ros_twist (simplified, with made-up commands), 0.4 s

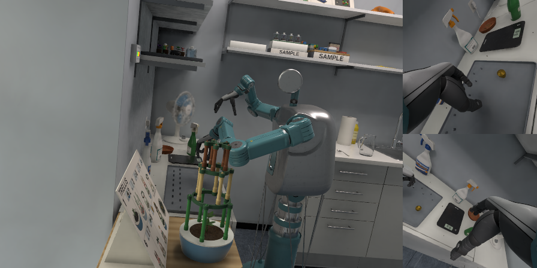R 411 -291 347, 0 0 -100, 100 0 0, 96, tips 15 -12 123, 21 106 124, 4 106 125. L 498 5 133, -1 1 -100, -91 40 1, 26, tips 15 -18 125, 15 -75 125, 6 -44 75. Base. Camera 420 1710 607, 6 -98 -20, -99 -8 12

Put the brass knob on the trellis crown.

right_twist: {linear: {x: 0.000, y: 0.000, z: 0.000}, angular: {x: 0.00, y: 0.00, z: 0.00}}
right_gripper: {position: 0.096}
right_thumb: {thumb_x: 0.000, thumb_y: 0.000, thumb_z: 0.000}
right_index: {index_x: 0.000, index_y: 0.000, index_z: 0.000}
right_middle: {middle_x: 0.000, middle_y: 0.000, middle_z: 0.000}
left_twist: {linear: {x: 0.018, y: -0.195, z: -0.083}, angular: {x: -0.01, y: 0.00, z: -0.10}}
left_gripper: {position: 0.026}
left_thumb: {thumb_x: 0.000, thumb_y: 0.000, thumb_z: 0.000}
left_index: {index_x: 0.000, index_y: 0.000, index_z: 0.000}
left_middle: {middle_x: 0.000, middle_y: 0.000, middle_z: 0.000}
cmd_vel: {linear: {x: 0.000, y: 0.000}, angular: {z: 0.000}}
